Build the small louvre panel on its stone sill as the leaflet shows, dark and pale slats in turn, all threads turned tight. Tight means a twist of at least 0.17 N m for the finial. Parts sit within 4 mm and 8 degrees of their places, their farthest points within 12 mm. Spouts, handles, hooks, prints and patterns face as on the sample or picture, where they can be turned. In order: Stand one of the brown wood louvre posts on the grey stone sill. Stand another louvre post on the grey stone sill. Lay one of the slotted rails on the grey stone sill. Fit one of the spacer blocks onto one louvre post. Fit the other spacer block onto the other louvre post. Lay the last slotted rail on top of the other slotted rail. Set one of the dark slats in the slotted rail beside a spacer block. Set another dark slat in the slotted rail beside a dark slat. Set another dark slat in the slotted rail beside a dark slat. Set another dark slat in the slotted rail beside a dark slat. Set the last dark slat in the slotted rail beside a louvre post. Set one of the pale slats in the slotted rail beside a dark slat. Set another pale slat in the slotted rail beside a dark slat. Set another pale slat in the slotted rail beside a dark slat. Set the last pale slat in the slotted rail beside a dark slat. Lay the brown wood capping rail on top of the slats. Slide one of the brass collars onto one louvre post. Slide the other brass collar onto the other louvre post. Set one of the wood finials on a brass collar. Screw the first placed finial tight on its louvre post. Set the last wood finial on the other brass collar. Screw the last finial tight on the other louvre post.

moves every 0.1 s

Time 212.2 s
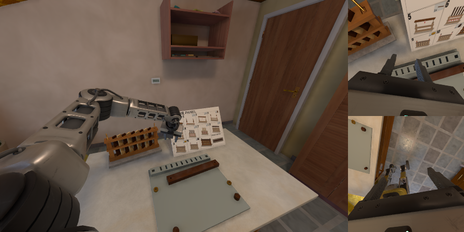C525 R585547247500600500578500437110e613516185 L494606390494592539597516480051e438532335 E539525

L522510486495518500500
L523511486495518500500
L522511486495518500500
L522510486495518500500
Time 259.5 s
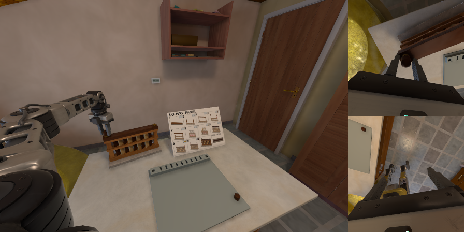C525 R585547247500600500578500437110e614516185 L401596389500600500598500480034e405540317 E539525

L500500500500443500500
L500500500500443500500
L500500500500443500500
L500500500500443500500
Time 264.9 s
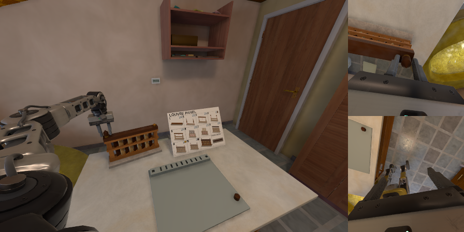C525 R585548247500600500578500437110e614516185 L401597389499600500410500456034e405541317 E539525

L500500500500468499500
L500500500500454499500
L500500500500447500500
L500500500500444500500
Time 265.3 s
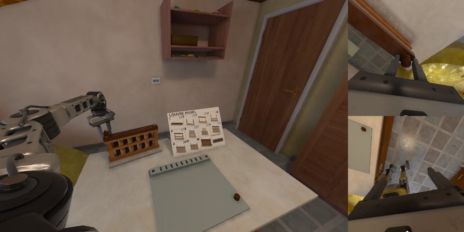C525 R585548247500600500578500437110e614516185 L401597389500600500443500418034e405541317 E539525

L500500500500443500500
L500500500500443500500
L500500500500443500500
L500500500500443500500
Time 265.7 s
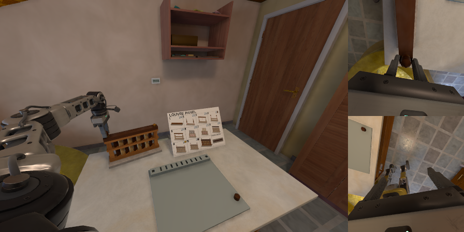C525 R585548247500600500578500437110e614516185 L401597389500600500532500405034e405542317 E539525

L500500500500443500500
L500500500500444500500
L500500500500444500500
L500500500500443500500
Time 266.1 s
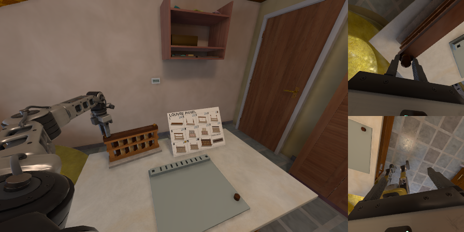C525 R585548247500600500578500437110e614516185 L401597389500600500592500460034e405542317 E539525

L500500500501443500500
L500500500500443501500
L500499500500443500500
L500500500500443500500
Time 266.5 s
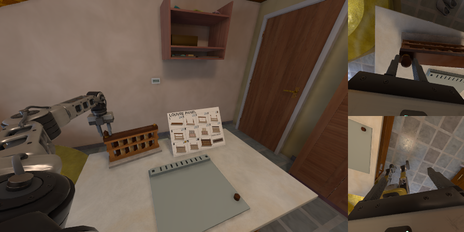C525 R585548247500600500578500437110e614516185 L401596389500600500595500532034e405542317 E539525

L500500500500443500500
L500500500500443500500
L500500500500443500500
L500500500500443500500
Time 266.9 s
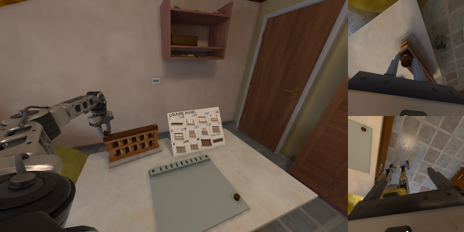C525 R585548247500600500578500437110e614516185 L401596389500600500529500596034e405542317 E539525

L500500500500443500500
L500500500500443500500
L500500500500443500500
L500500500500446500500
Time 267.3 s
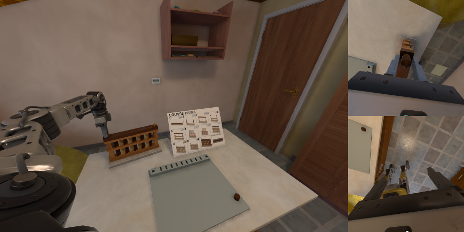C525 R585548247500600500578500437110e614516185 L401596389500600500458500591034e405542317 E539525

L500500500500449500500
L500500500500463500500
L500500500500483500500
hold
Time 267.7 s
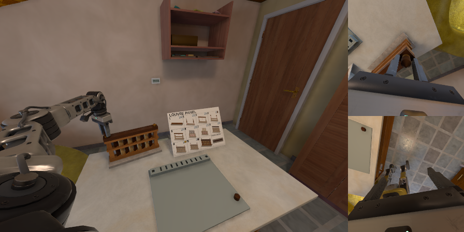C525 R585548247500600500578500437110e614516185 L401596389500600500412500548034e405542317 E539525

L500500500500500500484
hold
hold
hold
hold
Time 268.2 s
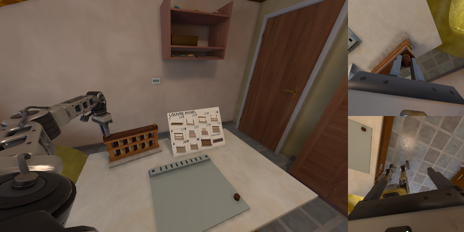C525 R585548247500600500578500437110e614516185 L401596389500600500412500548024e405542317 E539525

L500500500500512500492
L500501500500531500500
L500501500500546500500
L500501500500553500500
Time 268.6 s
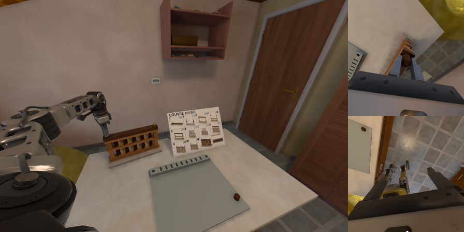C525 R585548247500600500578500437110e614516185 L401596389500600500437500578024e405542317 E539525

L500501500500556500500
L500501500500557500500
L500501500499557500500
L500501500499557500500
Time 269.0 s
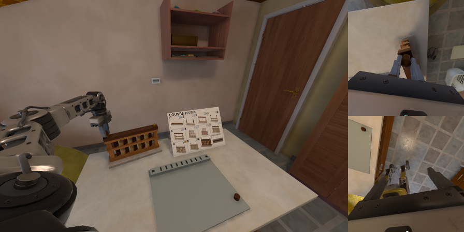C525 R585548247500600500578500437110e614516185 L401596389500600500515500599024e405542317 E539525

L500501500500557500500
L500501500500557500500
L500501500500557500500
L500501500500557501500
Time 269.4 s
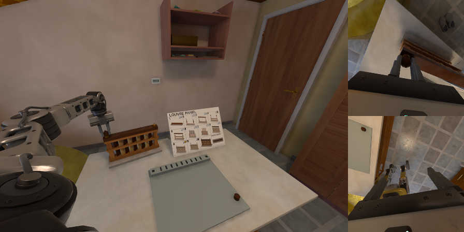C525 R585548247500600500578500437110e614516185 L401596389500600500584500555024e405542317 E539525

L500501500500557501500
L500501500499557500500
L500501500499557500500
L500501500500557500500
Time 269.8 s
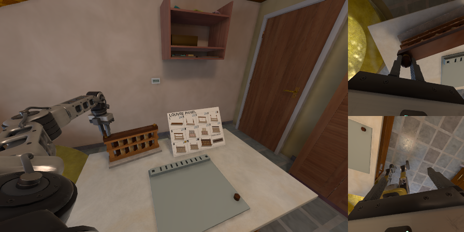C525 R585548247500600500578500437110e614516185 L401596389500600500597500475024e405542317 E539525

L500501500500557500500
L500501500500557501500
L500501500500557501500
L499501500500557500500
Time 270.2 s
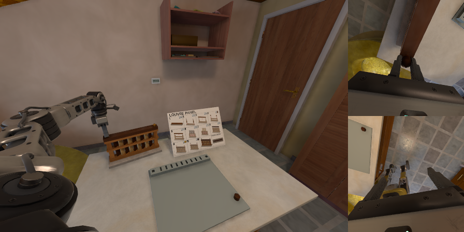C525 R585548247500600500578500437110e614516185 L401596389500600500555500416024e405542317 E539525

L499501500500557500500
L500501500500557500500
L500501501500557501500e500498500
L500501501500557501500
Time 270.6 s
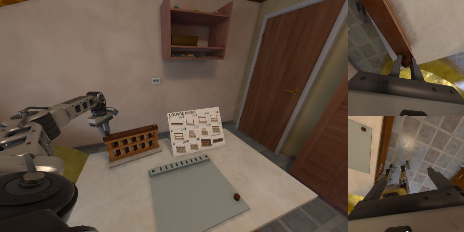C525 R585548247500600500578500437110e614516185 L401597389500600500475500403024e405542317 E539525

L500501500500554500500
L500501500500550500500
L500501501500536500500
L500501501500517500500
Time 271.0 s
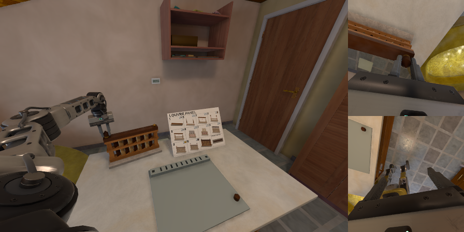C525 R585549247500600500578500437110e614516185 L401597389500600500413500451024e405542317 E539525

hold
hold
L500501500500500500511
hold
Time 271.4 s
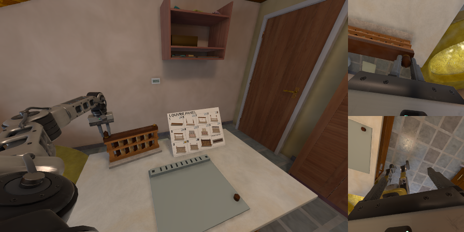C525 R585549247500600500578500437110e614516185 L401597389500600500411500454029e405542317 E539525

hold
hold
L500499500500495500500
L500500500500479500500
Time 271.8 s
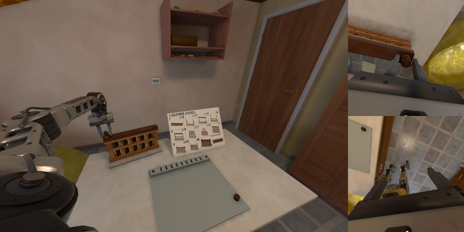C525 R585549247500600500578500437110e614516185 L401597389500600500411500454035e405542317 E539525

L500500500500462500500
L500500500500450500500
L500500500500445500500
L500500500501443500500
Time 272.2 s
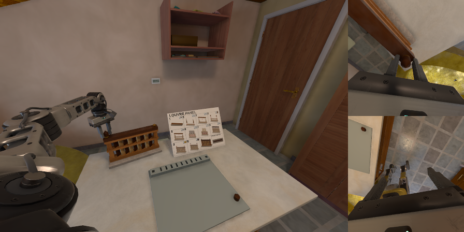C525 R585549247500600500578500437110e614516185 L401597389500600500461500408035e405543317 E539525

L500500500501443500500
L500500500500443500500
L500500500500443500500
L500500501500443500500
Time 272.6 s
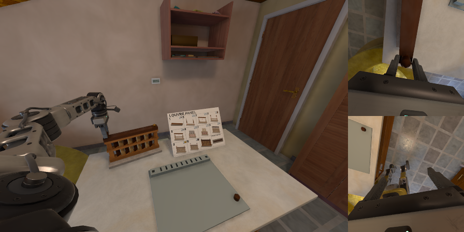C525 R585549247500600500578500437110e614516185 L401597389500600500543500409035e405543317 E539525

L500500500500443500500
L500500500500443500500
L500500500500444500500
L500500500501444500500
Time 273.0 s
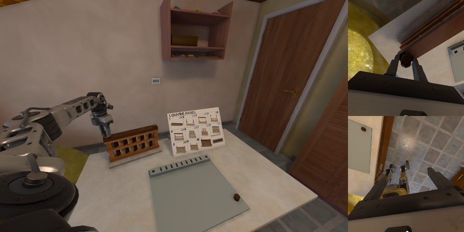C525 R585549247500600500578500437110e614516185 L401597389500600500596500471035e405543317 E539525

L500500500501443500500
L500499500500443500500
L500500500500443500500
L500501500500443500500
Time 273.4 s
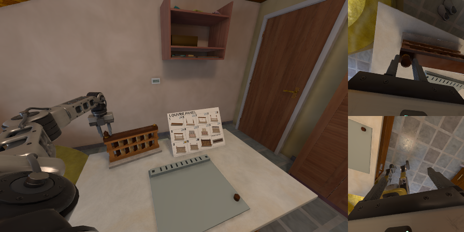C525 R585549247500600500578500437110e614516185 L401597389500600500591500542035e405543317 E539525

L500500500500443500500
L500500500500443500500
L500500500500443500500
L500500500500443500500
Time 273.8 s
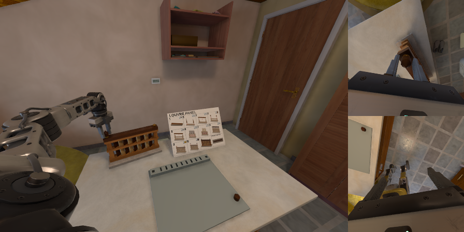C525 R585549247500600500578500437110e614516185 L401597389500600500519500598035e405543317 E539525

L500500500500443500500
L500500500500443500500
L500500500500444500500
L500500500500448500500
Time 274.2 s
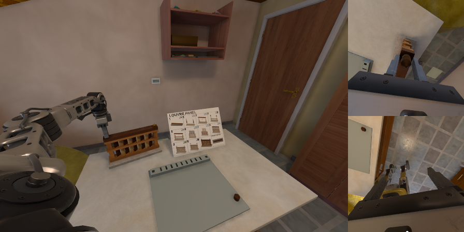C525 R585549247500600500578500437110e614516185 L401597389500600500440500580035e405543317 E539525

L500500500500456500500
L500500500500474500500
hold
hold
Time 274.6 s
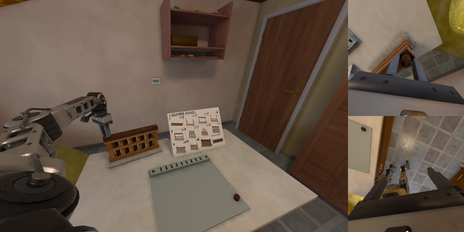C525 R585549247500600500578500437110e614516185 L401597389500600500413500549035e405543317 E539525

L500500500500500500484
hold
hold
hold
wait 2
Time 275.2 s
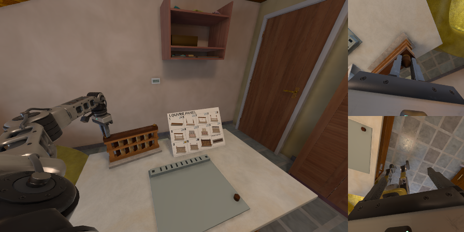C525 R585549247500600500578500437110e614516185 L401597389500600500413500549024e405543317 E539525

hold
hold
L500500500500504500493
L500500500500521500500
L500500500500539500500
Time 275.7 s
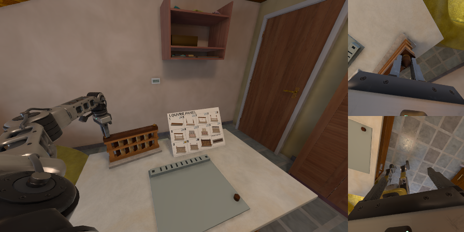C525 R585549247500600500578500437110e614516185 L401597389500600500420500559024e405543317 E539525

L500500500500550500500
L500500500500555500500
L500500500500557500500
L500500500500557500500
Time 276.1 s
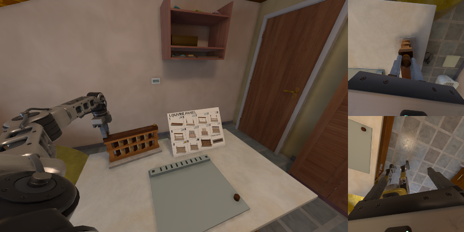C525 R585549247500600500578500437110e614516185 L401597389500600500495500600024e405543317 E539525

L500500500500557500500
L500500500500557500500
L500500500500557500500
L500500500500557500500
